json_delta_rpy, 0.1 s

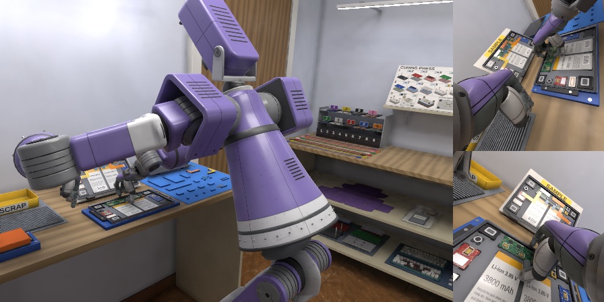R 478 133 817, 12 4 -99, 99 0 12, 21, tips 17 22 107, 17 72 108, 7 43 72, -10 40 63. L 461 322 861, -2 1 -100, -71 70 2, 0, tips 21 -44 80, 17 -48 125, 7 -43 74, -10 -40 66. Base. Camera -536 728 1316, 64 -72 -25, -74 -67 5

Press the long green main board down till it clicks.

{}
